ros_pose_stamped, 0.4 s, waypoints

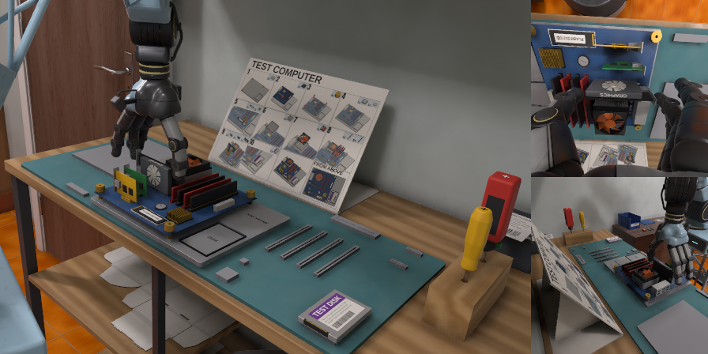R 519 346 105, 0 0 -100, -22 97 0, 123, tips 0 -75 176, 30 98 174, 0 71 179, -30 99 174. Base. Camera 79 -598 514, 57 73 -39, 80 -59 8
pose: {position: {x: 0.5186, y: 0.3462, z: 0.1046}, orientation: {x: -0.112, y: 0.994, z: -0.001, w: 0.001}}
gripper: {position: 0.1233}
thumb: {thumb_x: 0.0000, thumb_y: -0.0754, thumb_z: 0.1764}
index: {index_x: 0.0303, index_y: 0.0982, index_z: 0.1740}
middle: {middle_x: 0.0000, middle_y: 0.0712, middle_z: 0.1785}
ring: {ring_x: -0.0303, ring_y: 0.0988, ring_z: 0.1744}
base: {forward: 0.0000, left: 0.0000, turn_left: 0.000}

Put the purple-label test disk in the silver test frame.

pose: {position: {x: 0.5186, y: 0.3465, z: 0.1063}, orientation: {x: -0.112, y: 0.994, z: -0.001, w: 0.001}}
gripper: {position: 0.1277}
thumb: {thumb_x: 0.0000, thumb_y: -0.0807, thumb_z: 0.1761}
index: {index_x: 0.0303, index_y: 0.1246, index_z: 0.1571}
middle: {middle_x: 0.0000, middle_y: 0.0717, middle_z: 0.1786}
ring: {ring_x: -0.0303, ring_y: 0.1251, ring_z: 0.1567}
